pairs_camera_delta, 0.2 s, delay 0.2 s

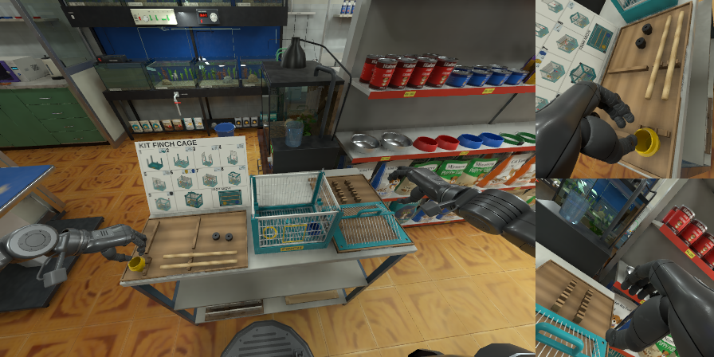R 418 33 577, -5 33 94, -11 -94 32, 60, tips 15 9 124, 21 84 126, 4 84 126, -12 84 122, -28 87 109. L -411 232 549, 1 73 68, -70 49 -52, 16, tips 15 -31 124, 23 -62 125, 6 -62 125, -10 -41 66, -21 -39 59. Base. Head -5 43. Camera 628, 0 -73 -68

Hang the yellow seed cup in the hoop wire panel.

R: position x=+0 y=+0 z=+0 rotation rx=-0.1 ry=+0.0 rz=+0.0 grip=-1 thumb thumb_x=+0 thumb_y=+0 thumb_z=+0 index index_x=+0 index_y=+0 index_z=+0 middle middle_x=+0 middle_y=+0 middle_z=+0 ring ring_x=+0 ring_y=+0 ring_z=+0 little little_x=+0 little_y=+0 little_z=+0 | L: position x=+1 y=+2 z=+3 rotation rx=+0.1 ry=+0.0 rz=+0.3 grip=+1 thumb thumb_x=+0 thumb_y=+0 thumb_z=+0 index index_x=+0 index_y=+0 index_z=+0 middle middle_x=+0 middle_y=+0 middle_z=+0 ring ring_x=+0 ring_y=+0 ring_z=+0 little little_x=+0 little_y=+0 little_z=+0 | base forward=+0 left=+0 turn_left=+0.0 | head pan=+0.0 tilt=-0.1
